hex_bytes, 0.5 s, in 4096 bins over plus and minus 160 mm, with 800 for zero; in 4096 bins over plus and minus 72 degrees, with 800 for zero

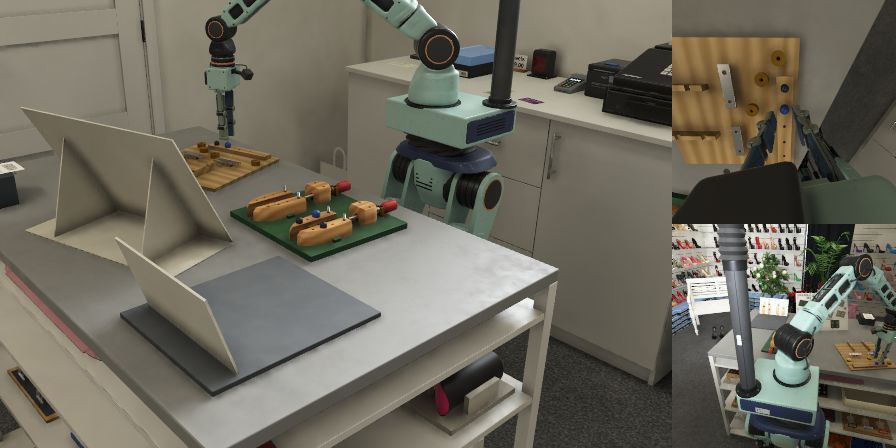R -303 566 1942, 0 100 -1, 26 1 96, 31. Base. Camera 638, 0 40 92, 100 -1 0

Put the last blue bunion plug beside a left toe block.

7F680293C800800800C6F800800800
